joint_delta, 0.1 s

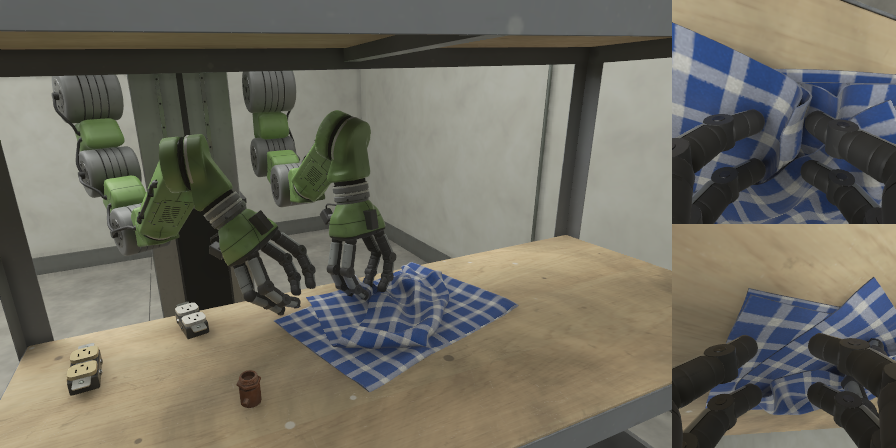R joints -21 18 25 84 160 121 39, 584 92 998, 29 50 -82, -66 72 21, 32, tips 18 -24 146, 18 24 147, -18 24 147, -18 -24 147. L joints 2 -3 66 58 53 -143 -21, 565 225 974, 18 6 -98, -27 96 1, 25, tips 19 21 146, 18 -21 146, -18 -20 147, -18 20 146. Torso joints 722. Camera 1174 -61 1298, -89 34 -30, 37 93 -4

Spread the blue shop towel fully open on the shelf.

R493484506519485502523504t500498500i500502500m500502500r500498500 L501494502509499503497509t500505500i500495500m500494500r500506500
